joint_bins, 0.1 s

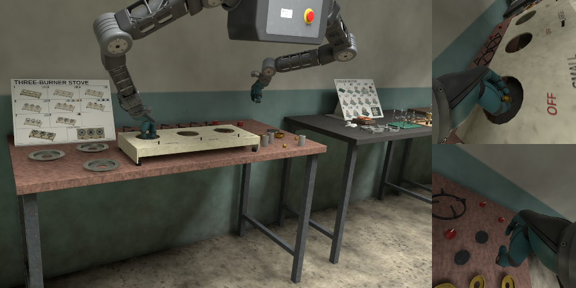R joints 7 64 -37 108 20 -56 71, 479 -397 176, -1 1 -100, 93 -38 -1, 16, tips 17 25 106, 17 69 107, 6 43 75, -10 41 66. L joints 42 54 -89 85 94 -18 -46, 445 242 54, 0 0 -100, -53 85 0, 18, tips 15 -30 124, 24 -64 125, 6 -63 125, -10 -42 59. Torso joints 588. Base. Camera -932 943 490, 76 -59 -27, -60 -80 6

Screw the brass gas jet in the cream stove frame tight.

128 128 128 128 128 128 128 42 128 128 128 128 128 128 128 128 128 128 128 128 116 129 142 133 83 126 176 48 128 128 128 128 128 128 128 128 128 128 128 129 128 128 128 128
